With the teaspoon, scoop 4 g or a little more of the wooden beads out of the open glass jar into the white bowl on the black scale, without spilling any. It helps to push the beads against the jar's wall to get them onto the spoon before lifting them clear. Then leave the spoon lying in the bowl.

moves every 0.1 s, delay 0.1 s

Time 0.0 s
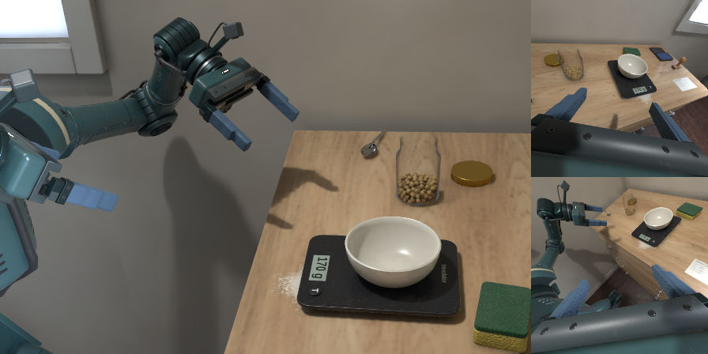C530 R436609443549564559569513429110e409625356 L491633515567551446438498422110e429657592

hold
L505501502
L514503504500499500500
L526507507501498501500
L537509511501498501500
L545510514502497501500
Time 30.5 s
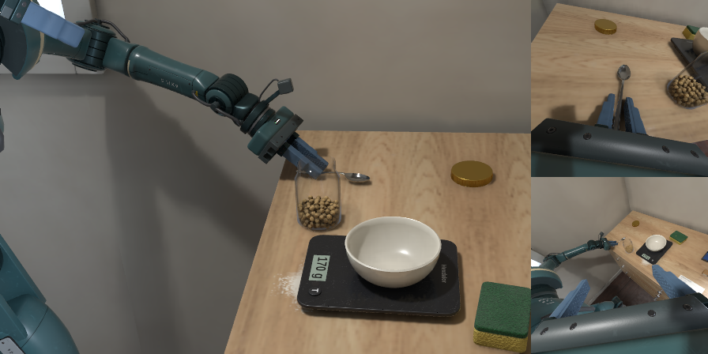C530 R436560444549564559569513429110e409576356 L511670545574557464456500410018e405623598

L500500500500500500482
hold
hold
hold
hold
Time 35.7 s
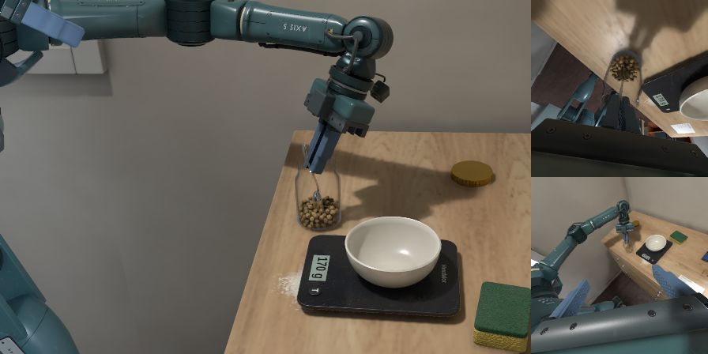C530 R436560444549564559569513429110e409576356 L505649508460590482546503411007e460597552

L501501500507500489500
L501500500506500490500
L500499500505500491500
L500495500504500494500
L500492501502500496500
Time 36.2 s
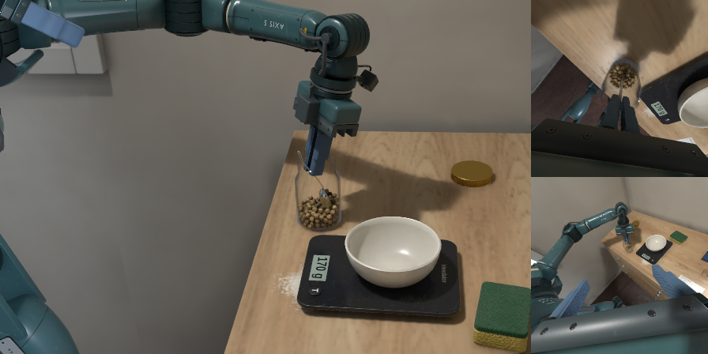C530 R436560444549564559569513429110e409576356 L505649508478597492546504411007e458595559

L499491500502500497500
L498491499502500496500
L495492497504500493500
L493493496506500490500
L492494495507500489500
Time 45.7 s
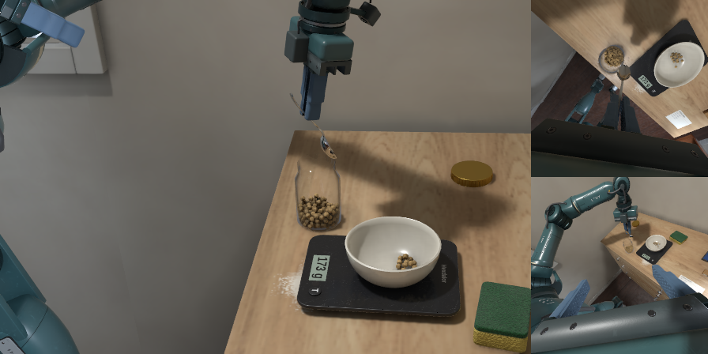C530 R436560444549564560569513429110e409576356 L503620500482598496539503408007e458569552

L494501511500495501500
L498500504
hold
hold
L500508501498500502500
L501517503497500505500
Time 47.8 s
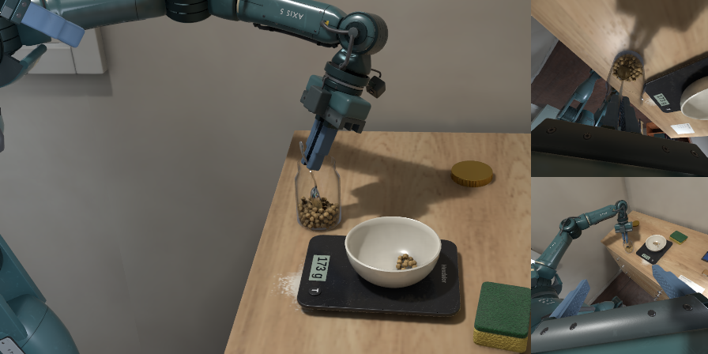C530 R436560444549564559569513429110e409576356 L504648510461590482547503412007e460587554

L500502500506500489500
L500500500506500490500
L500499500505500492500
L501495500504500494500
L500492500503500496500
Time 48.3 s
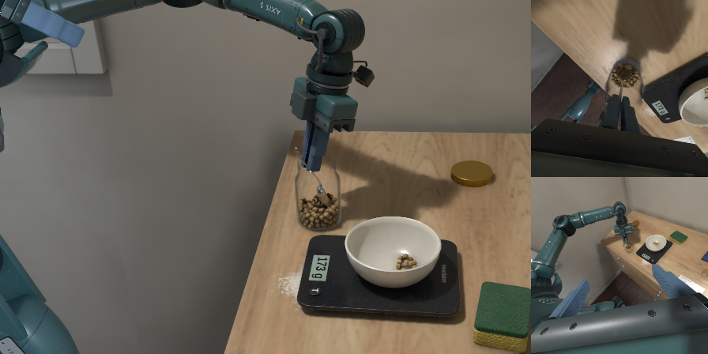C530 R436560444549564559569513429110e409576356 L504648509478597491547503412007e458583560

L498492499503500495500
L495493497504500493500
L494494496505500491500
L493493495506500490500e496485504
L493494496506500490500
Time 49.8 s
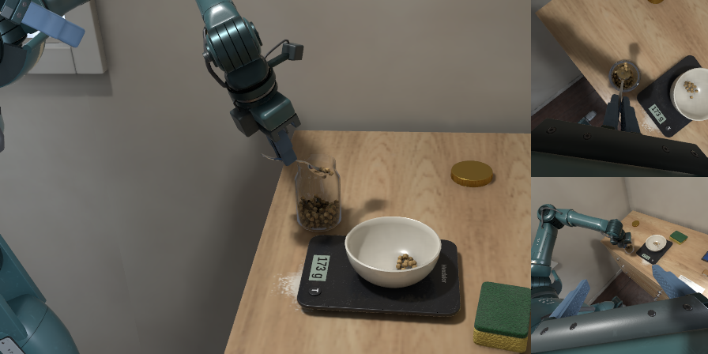C530 R436561443549564559569513429110e409576356 L495640504531593522549504413007e455567560

L494499497507500489500
L495499496507500489500
L495500496508500488500
L496502497509500486500
L496504498509500485500e506499473
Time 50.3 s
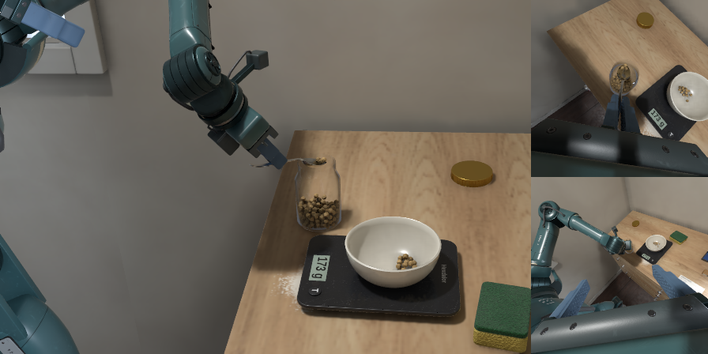C530 R436560444549564559569513429110e409576356 L492640502550580533550504414007e457565551

L497505498510500484500
L498505498511500483500
L500505499510500484500
L501504500510500484500
L501503501508500487500
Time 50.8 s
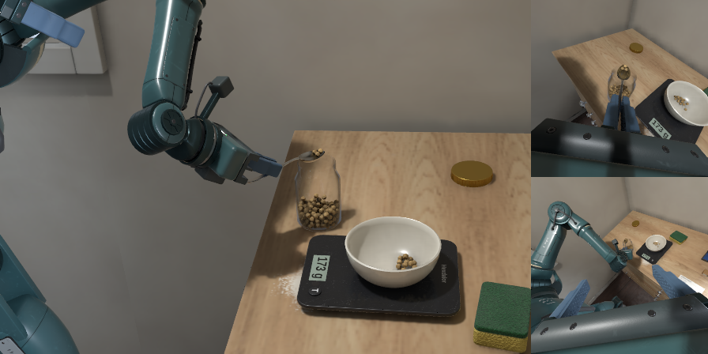C530 R436561443549564559569513429110e409576356 L491642500570556545551504414007e460567536

L501502500506500490500
hold
hold
L500500500500500500500
hold
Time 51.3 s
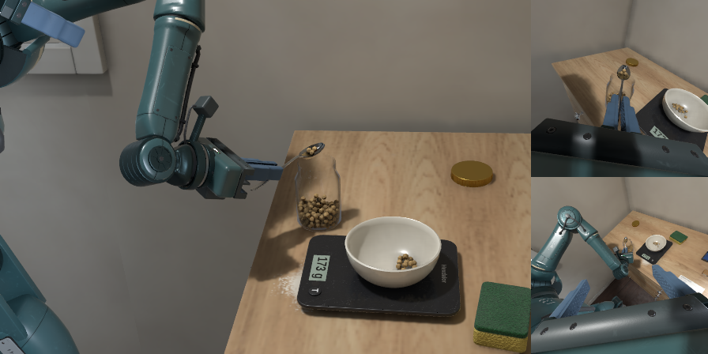C530 R436560444549564559569513429110e409576356 L491643501577541549552504415007e461571528

hold
hold
L499498500498500504500
L498496500495500508500
L498493500492501513500
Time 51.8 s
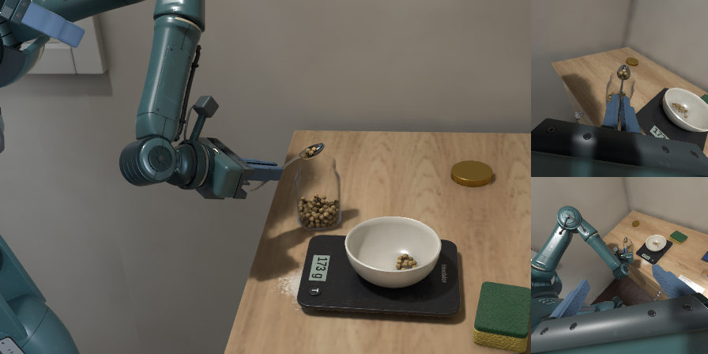C530 R436561443549564559569513429110e409576356 L491643501576543549552504415007e461570529

L497493500490501516500
L499492500490500517500
L499492500490500518500
L501492501489500517500
L502492502489500517500e491494529
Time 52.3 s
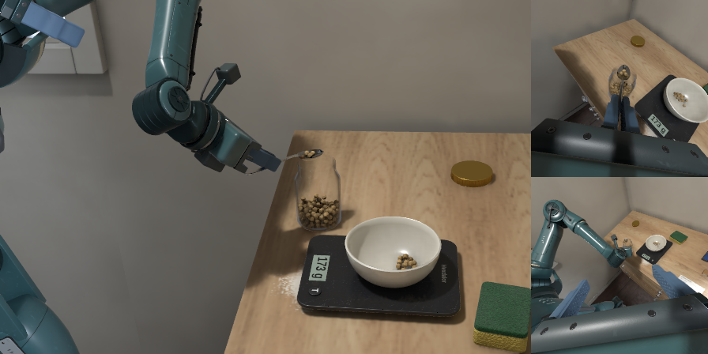C530 R436560443549564560569513429110e409576356 L490639500561569539550505414007e458564544

L503493503490500517500e491495526
L504493503490500517500
L505493503489500517500
L505494504490500517500
L506496505490500518500
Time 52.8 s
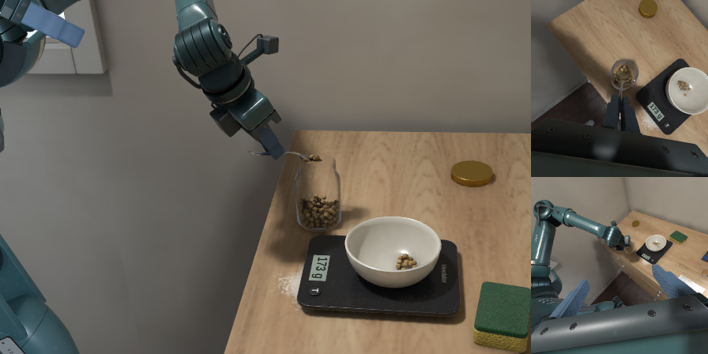C530 R436561443549564560569513429110e409576356 L492635502536590524549504413007e454563558

L506497505490500518500
L507498505489500517500
L507499505490500516500
L508500505490500517500
L508501505490500517500
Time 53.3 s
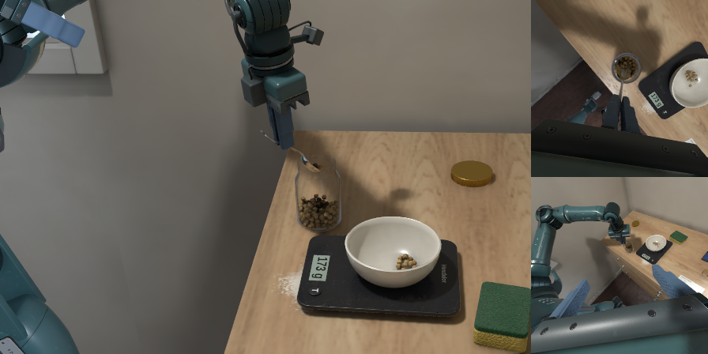C530 R436560444549564559569513429110e409576356 L495634504505600507547503412007e453569564

L508504505490500517500
L508506505490500517500
L507508505490500517500
L507508505491500516500
L507511504492500513500
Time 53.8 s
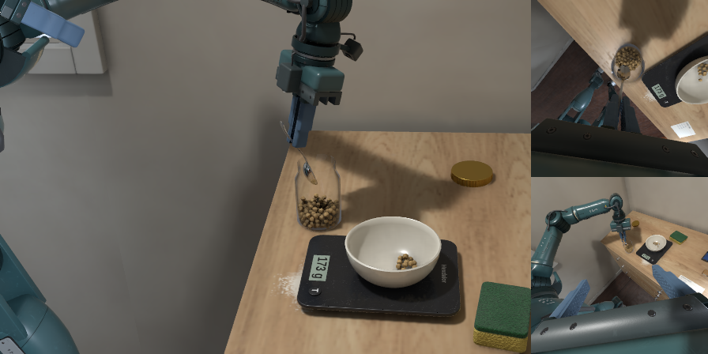C530 R436560444549564559569513429110e409576356 L499635507477597491546503411007e457577561

L506513503494500510500
L504515503496500507500
L504515503497500505500
L504516503498500504500
L503516502498500504500
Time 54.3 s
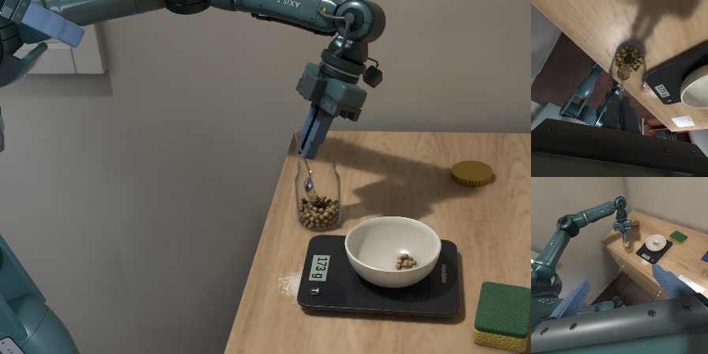C530 R436560444549564559569513429110e409576356 L502643509457588480546502411007e460585554

L502512501500500500500
L502508501502500495500
L501505501505500491500
L501503501507500489500
L501503500507500489500
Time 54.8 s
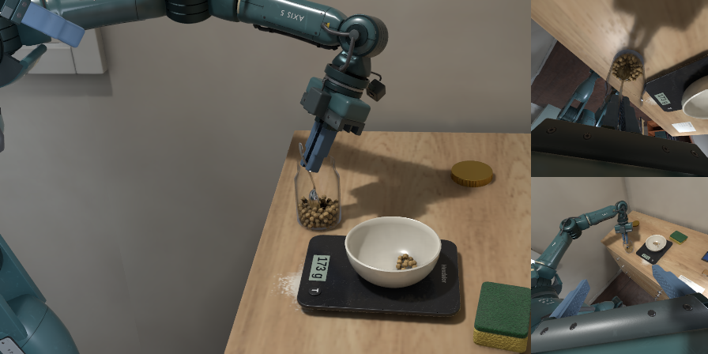C530 R436560444549564559569513429110e409576356 L504648509460590481546502411007e460587554

L500502500506500489500
L500501500506500490500
L500500500506500491500
L500496500504500493500
L500492500503500496500
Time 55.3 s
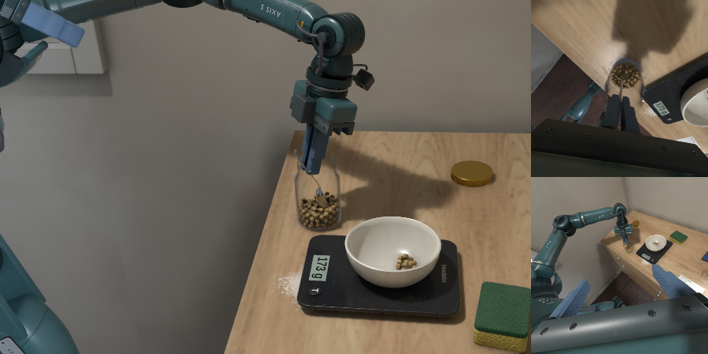C530 R436560444549564559569513429110e409576356 L504649509478597492546503411007e458582559

L499490500502500497500
L498491499502500496500
L496492497504500493500
L493493496506500491500e496485504
L492494495507500489500
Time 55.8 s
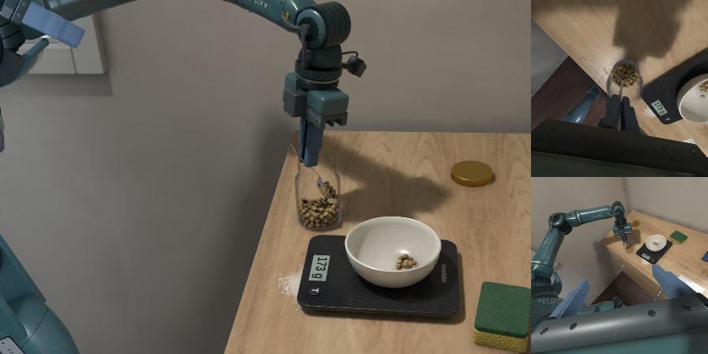C530 R436560444549564559569513429110e409576356 L503645509487599497547503412007e456578562

L493494495506500489500
L494494495506500489500
L494495496506500490500
L493496496507500489500
L493496495507500488500
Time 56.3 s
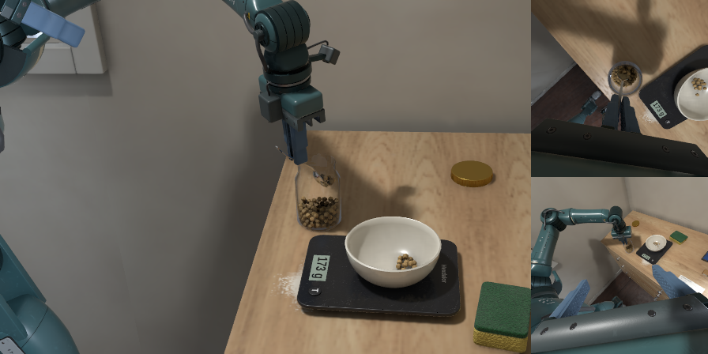C530 R436560444549564559569513429110e409576356 L499642506507599508547504412007e455572563

L493496495507500488500
L492497495508500487500
L492499494508500487500
L492499494508500487500
L492499495508500487500
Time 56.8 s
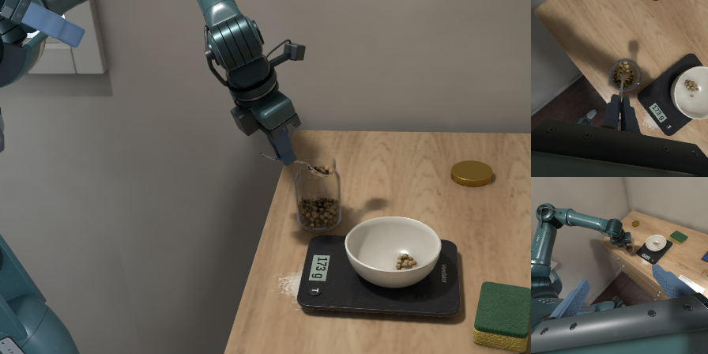C530 R436560444549564559569513429110e409576356 L496640504527594519548504412007e455567560

L493499496507500488500
L494499496507500488500
L495499496508500488500
L496502497509500486500e506495475
L496504497510500484500
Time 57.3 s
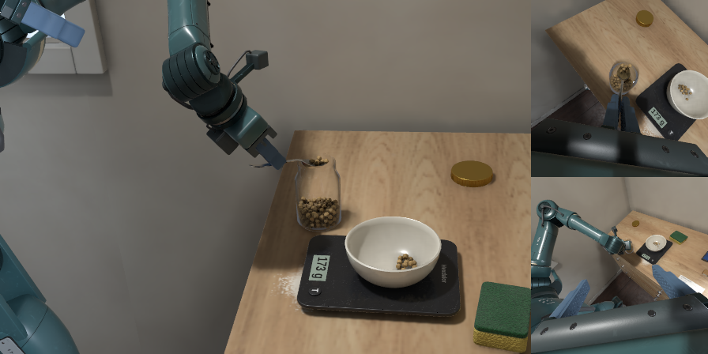C530 R436560444549564559569513429110e409576356 L492640501549581532549504413007e457564552

L497505498510500483500
L498505498510500483500
L499505499510500483500
L500504499510500484500
L501503500509500486500
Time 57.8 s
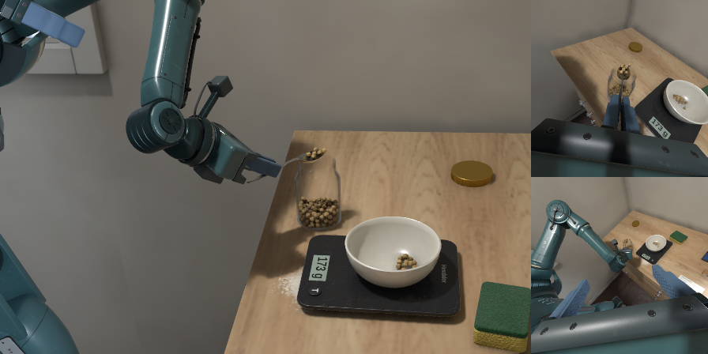C530 R436561444549564559569513429110e409576356 L490642500570556544551504414007e460566535

L501502501506500490500
L501501501503500494500
hold
hold
hold
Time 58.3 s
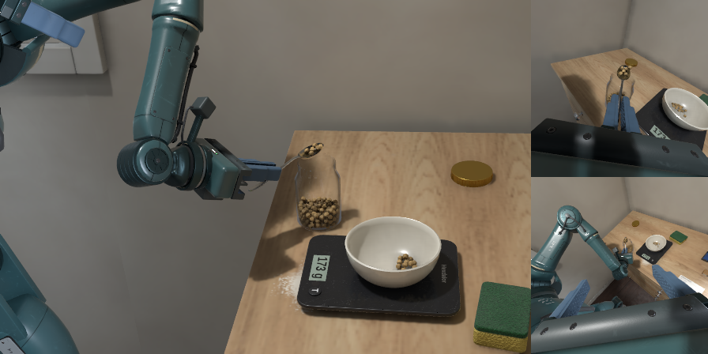C530 R436560444549564559569513429110e409576356 L491643501578540548551503414007e461570527

hold
hold
hold
hold
hold
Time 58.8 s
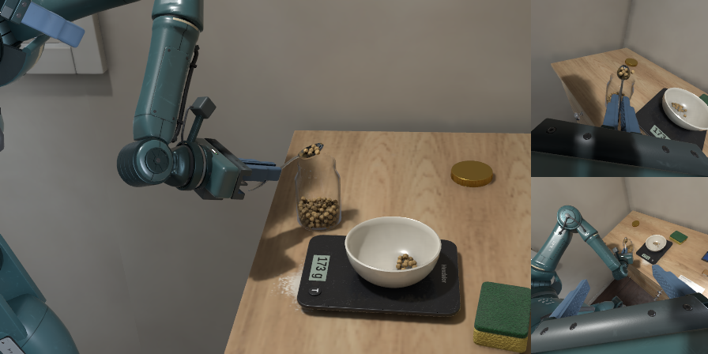C530 R436560444549564559569513429110e409576356 L491643501578540548551503414007e461570527

hold
hold
hold
hold
L500496497499501502500
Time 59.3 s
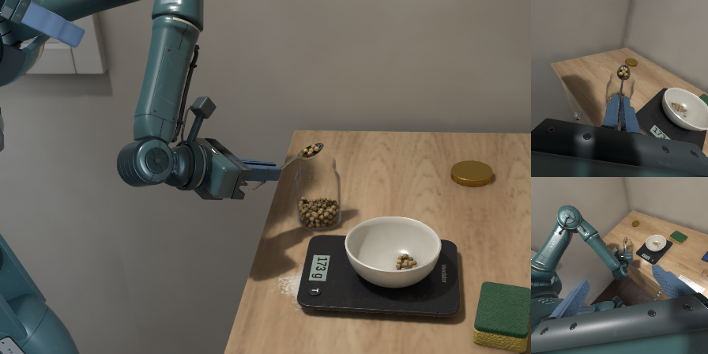C530 R436560444549564559569513429110e409576356 L491643501578540548551503414007e461570527

L501492493498503503500
L506494485499507503500
L513499478500511501500
L518502472500514500500e498496490
L520503470500515500500
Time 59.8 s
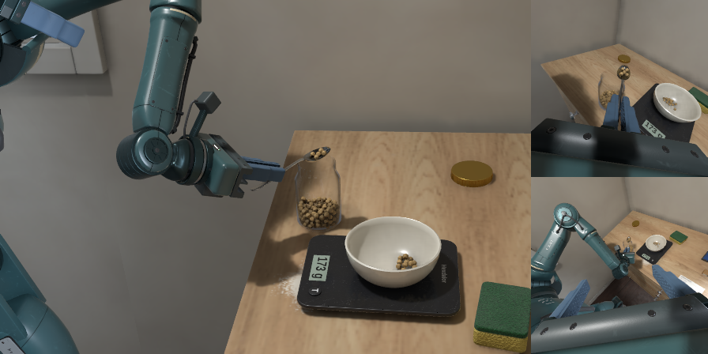C530 R436560444549564559569513429110e409576356 L493642495581543540543504410007e460567527

L521502469500516501500
L522502469499516501500
L522502470499516501500
L522503470500516501500
L521505473500514505500e500499500
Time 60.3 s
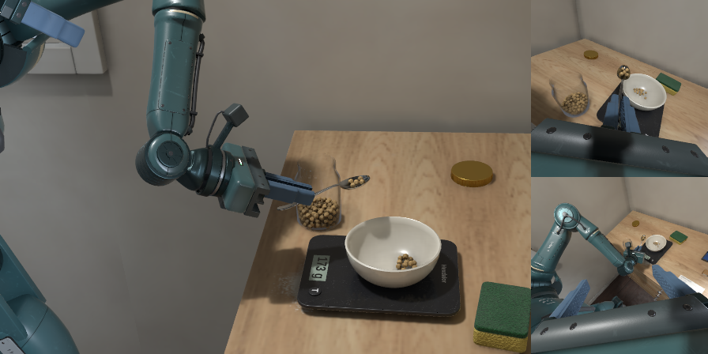C530 R436560444549564559569513429110e409576356 L504643479588545517517504401007e460567524

L518506477499512509500
L513505484499509514500e502503516
L507506492500505518500e502504519
L504507498500501520500e502505517
L502506499500500520500e502508515
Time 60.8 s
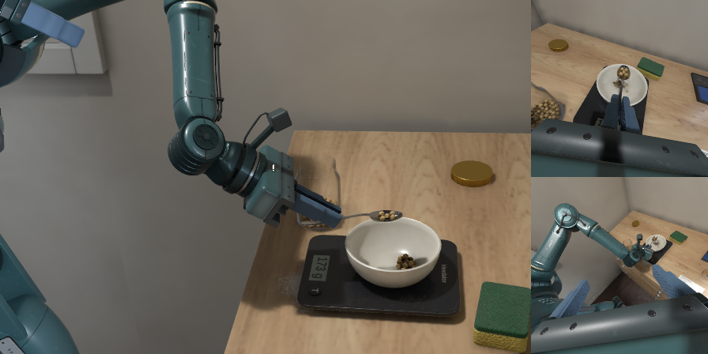C530 R436560444549564559569513429110e409576356 L512646469580561501497505400007e460568528

L502505499500500520500e502509512
L503503500500500520500
L504499500500500520500
L504496500501500520500
L505495500501500519500
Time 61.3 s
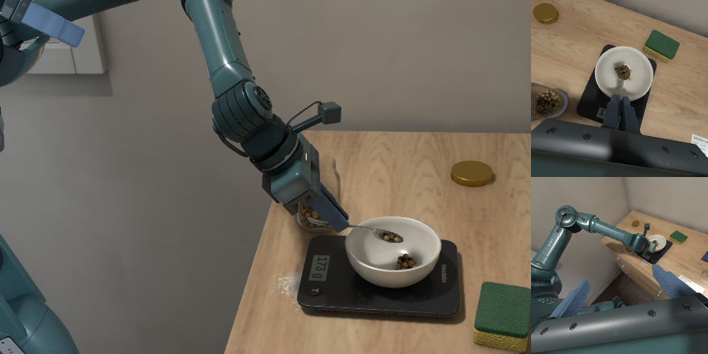C530 R436560444549564559569513429110e409576356 L513647468556583501496504400007e461571533

L507495500501500519500
L508495500501500520500
L508494499500500520500
L508494499500500519500
L509494500501501517500
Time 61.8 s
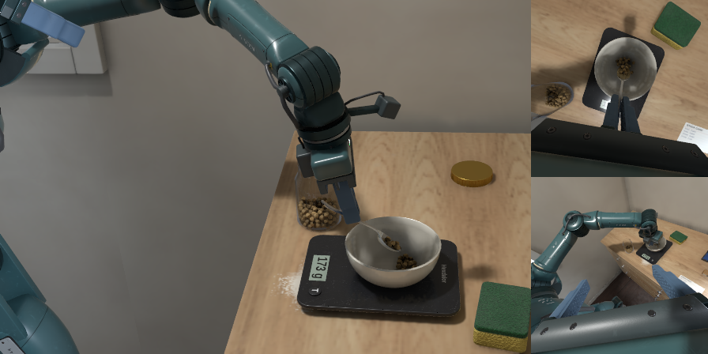C530 R436560444549564559569513429110e409576356 L517645468520598503494504400007e462577525

L508496500501501513500
L506497500500500509500
L503498501500499505500
hold
hold
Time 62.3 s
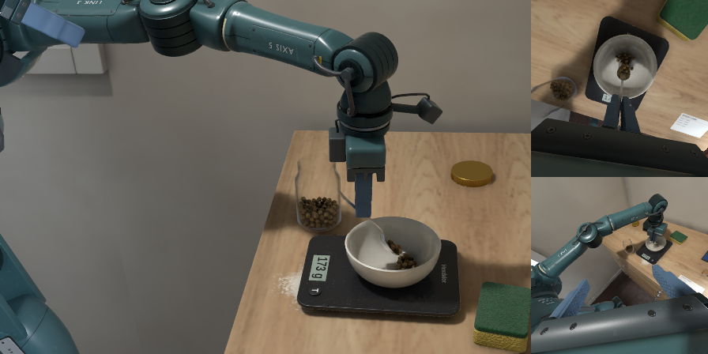C530 R436560443549564559569513429110e409576356 L520643468497600504493504400007e459584508

hold
hold
hold
L501500500
hold
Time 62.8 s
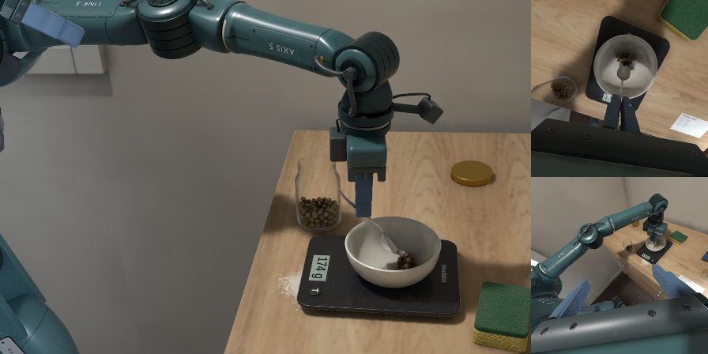C530 R436560444549564559569513429110e409576356 L520643468497600504493504400007e459585508

hold
hold
hold
hold
L499503500500500496500
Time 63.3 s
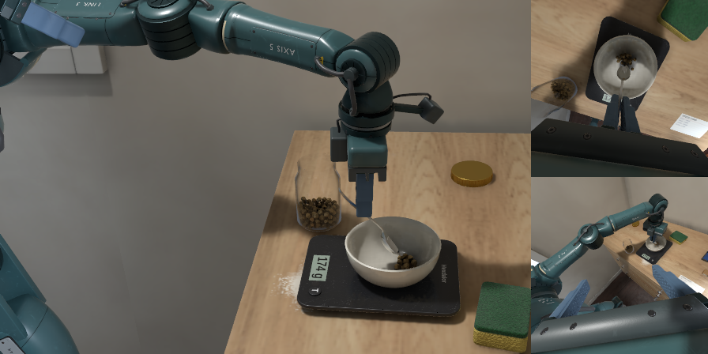C530 R436560444549564559569513429110e409576356 L520643468497600504493504400007e459585507

L493506500500500492500
L487510502500500488500
L484513501499500485500
L485517500499501484500
L487518499500501484500
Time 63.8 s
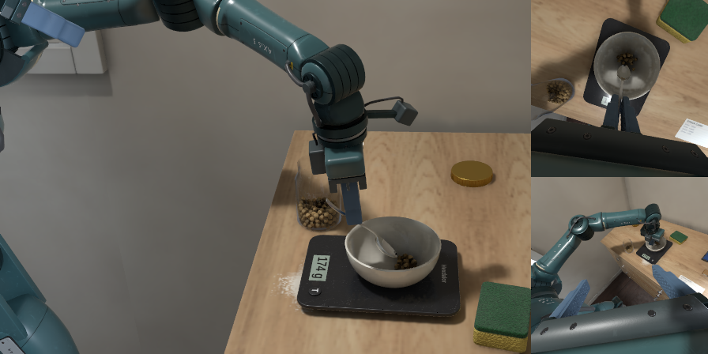C530 R436560444549564560569513429110e409576356 L516646468514599504494504400007e462579524

L492516499500500487500
L496512499499500491500
L499506500499500495500
hold
hold
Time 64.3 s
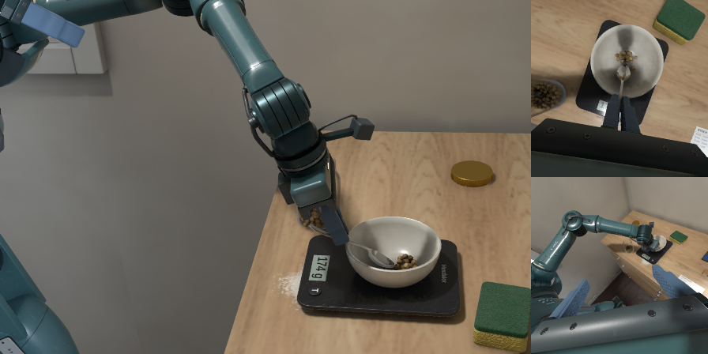C530 R436561444549564559569513429110e409576356 L513653468534594502495504400007e462577530

hold
hold
hold
hold
L499500499
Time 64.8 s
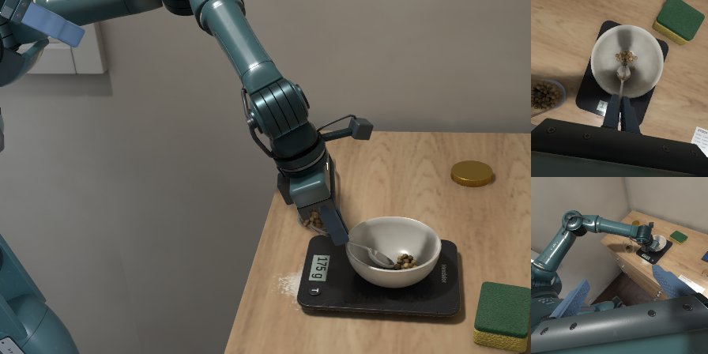C530 R436560444549564559569513429110e409576356 L513653468534594502495504400007e462577530

hold
hold
hold
L500500500500500500518
hold
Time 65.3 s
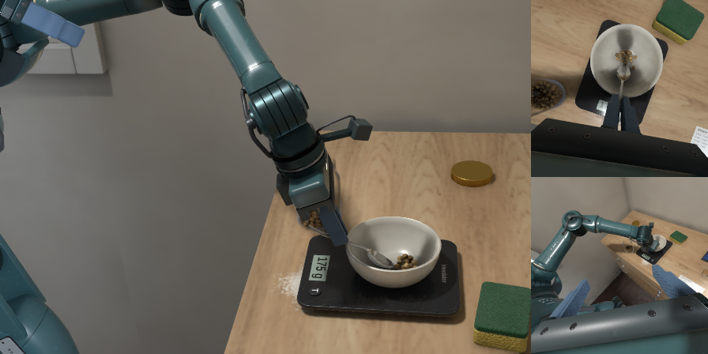C530 R436560444549564559569513429110e409576356 L513653468534594502495504400007e462577530

hold
hold
hold
hold
L498493500501500500506
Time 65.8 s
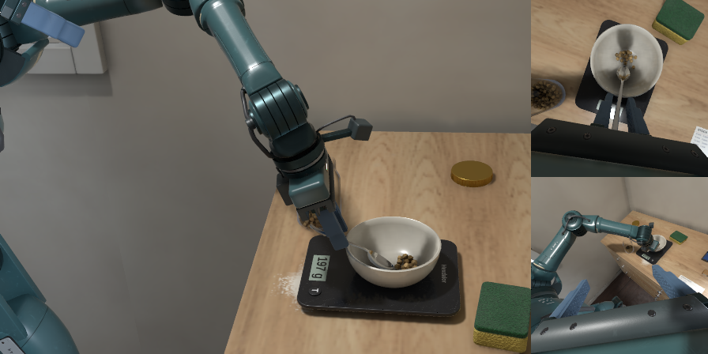C530 R436560444549564559569513429110e409576356 L513653468534594502495504400025e462577530

L494484500500500500521
L490473500e496479506
L487467503500500498526
L486466513500498494500
L486471525500496489526
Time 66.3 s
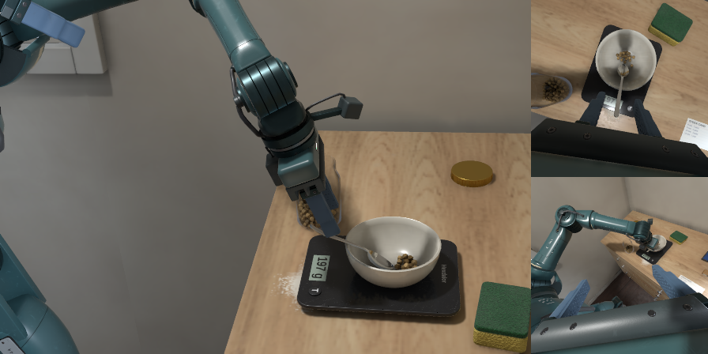C530 R436561444549564559569513429110e409576356 L509644468535594502495504400054e461569533

L487479534501495485500
L488485537501495484521
L488494539500495483500
L488502539500495483511
L488514539500495483500e496511527
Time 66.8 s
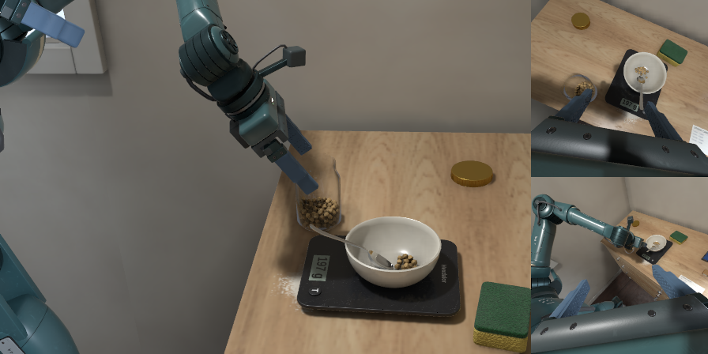C530 R436560443549564560569513429110e409576356 L502633485558581505504504400093e455558549

L488521538501495484505e500524525
L489525535500495485500
L490523530500496486500
L492517522500497489500e502523511
L495512514500498493500e501523510
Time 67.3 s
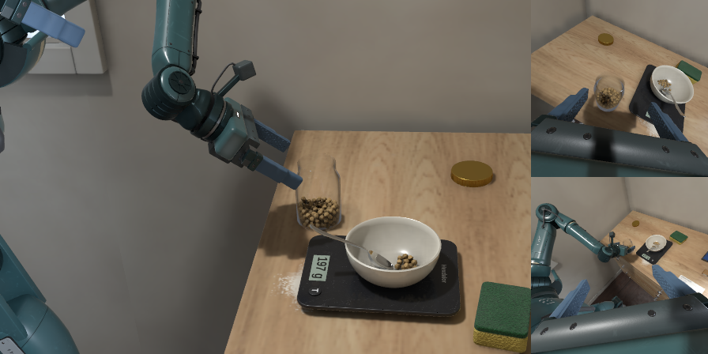C530 R436560444549564559569513429110e409576356 L497643504578562511513501401105e455568561

L498506508e499515508
hold
hold
hold
L506506501
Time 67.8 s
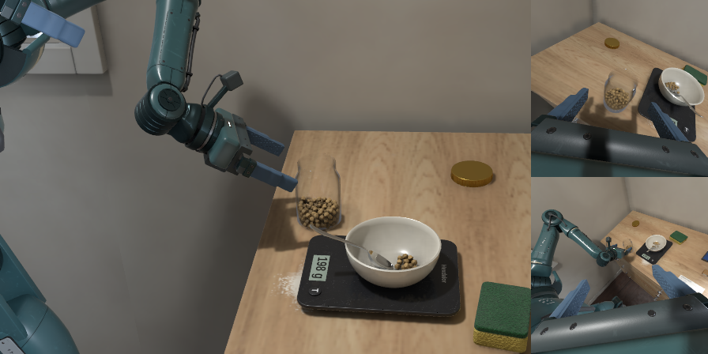C530 R436560444549564559569513429110e409576356 L495646508581557512515500401105e455574564

L512512503
L517517504
L520519505500500500493
L521518504
L519516504500500500492
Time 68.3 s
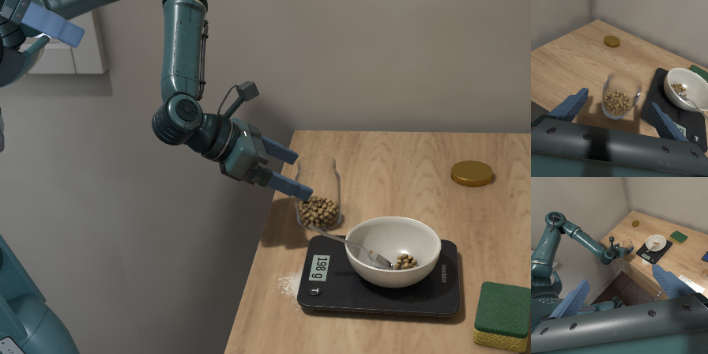C530 R436560444549564559569513429110e409576356 L502652509581557512515500401102e455578564

L516512503e503504494
L514510503e502503496
L508505501
hold
hold
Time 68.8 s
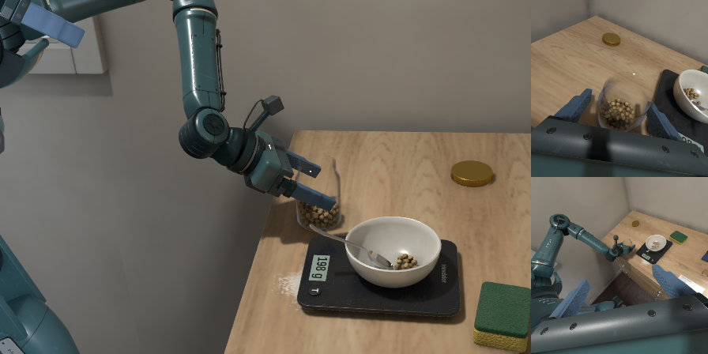C530 R436561443549564559569513429110e409577356 L510659511581557512515500401094e456581562

L500500500500500500461
hold
hold
hold
hold
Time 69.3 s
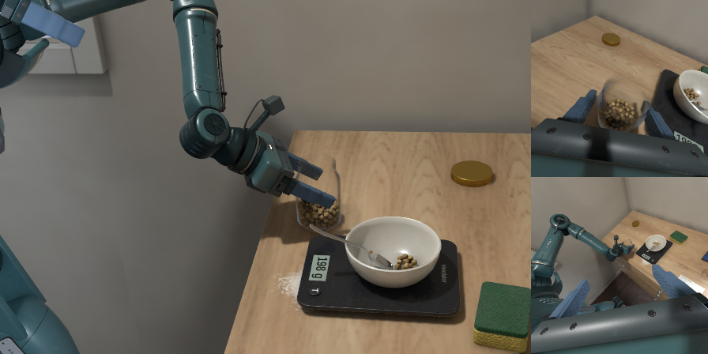C530 R436560444549564559569513429110e409577356 L510658510581557512515500401075e456581562

hold
hold
hold
L502493501e497501507
L506486502e495502511
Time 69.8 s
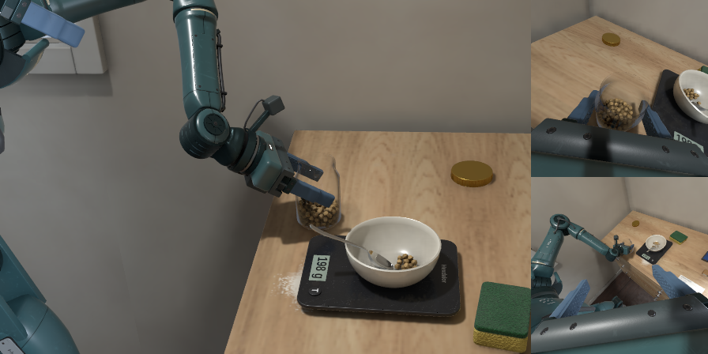C530 R436560444549564559569513429110e409577356 L510658510581557512515500401071e456581562

L517485505
L528489509
L538493512
L543496513
L544499514e503500494
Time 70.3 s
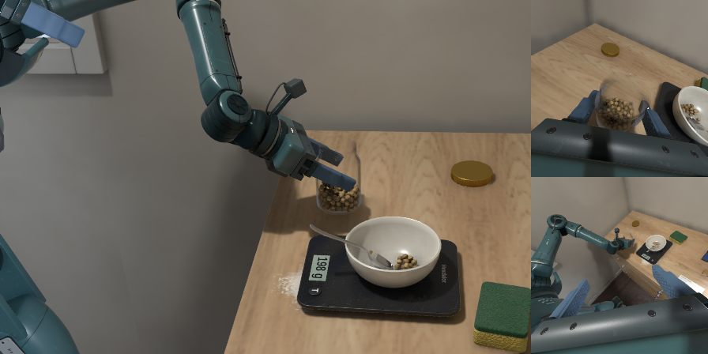C530 R436561443549564559569513429110e409576356 L521653514581558512515500401071e455581566

L544500514e505500490
L544499514e505503490
L542499512e505513492
L536501511e504517494
L529505509e504512491
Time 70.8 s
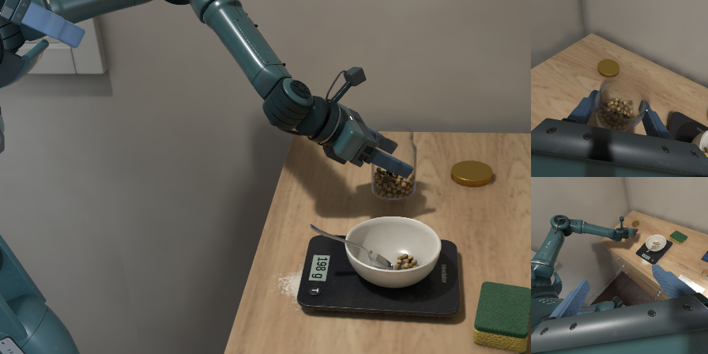C530 R436561443549564559569513429110e409576356 L544653520581558512515500401071e457583562

L518510505
L509512502
L502508500
L500502500
hold
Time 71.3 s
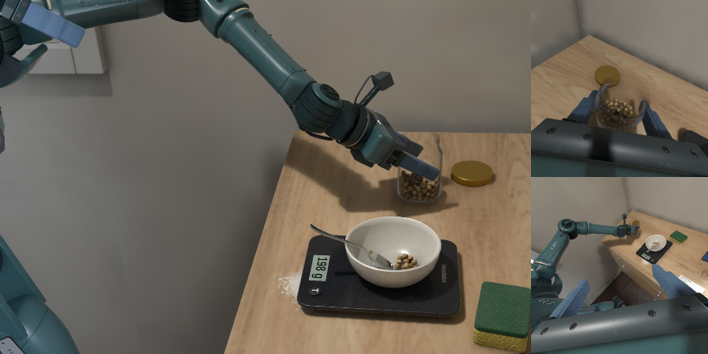C530 R437561444549564559569513429110e409576356 L553657523581557512515500401071e458588558

hold
hold
L500502500
L500504500
L500505500
L500504500
